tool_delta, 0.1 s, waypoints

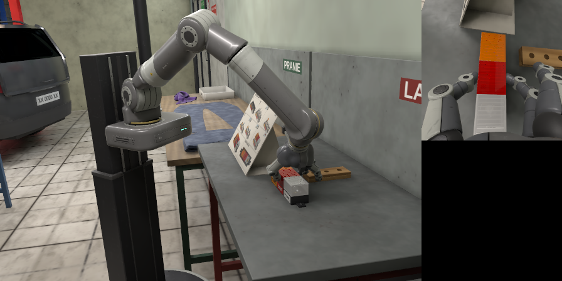R 236 469 1160, -3 78 62, 99 -8 14, 51, tips 0 -38 175, 30 94 176, 0 36 177, -30 95 176. Base. Camera 533, -2 28 96, 100 6 0

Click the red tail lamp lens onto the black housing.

R496499506500499500485t500522495i500501500m500469490r500500500 B500500500
